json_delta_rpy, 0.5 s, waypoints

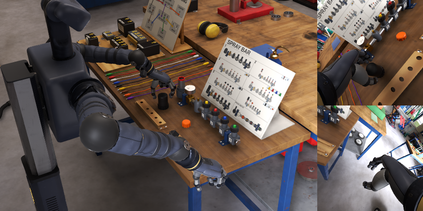R 338 -467 982, 1 1 -100, 98 -18 1, 48, tips 15 15 125, 24 78 125, 6 78 126, -10 40 66, -21 39 59. L 502 184 924, 0 0 -100, -94 35 0, 58, tips 15 -10 125, 24 -83 125, 6 -83 125, -10 -40 66, -21 -39 60. Base. Camera -232 -1348 1985, 35 76 -55, 89 -45 -5

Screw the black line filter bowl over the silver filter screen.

{"right": {"position": {"x": -0.3, "y": -0.2, "z": 0.0}, "grip": 0.49, "thumb": {"thumb_x": -0.2, "thumb_y": 0.4, "thumb_z": 0.2}, "index": {"index_x": -0.1, "index_y": -0.7, "index_z": 0.0}, "ring": {"ring_x": -0.1, "ring_y": 0.2, "ring_z": 0.0}, "little": {"little_x": 0.2, "little_y": 0.0, "little_z": 0.0}}, "left": {"position": {"x": 0.1, "y": 0.0, "z": -2.8}, "grip": 0.50, "thumb": {"thumb_x": 0.0, "thumb_y": -4.0, "thumb_z": 0.0}, "index": {"index_x": 0.0, "index_y": 6.1, "index_z": 0.0}, "middle": {"middle_x": 0.0, "middle_y": 5.0, "middle_z": 0.0}, "ring": {"ring_x": -0.1, "ring_y": -0.7, "ring_z": -1.0}, "little": {"little_x": 0.4, "little_y": -0.5, "little_z": -0.3}}}
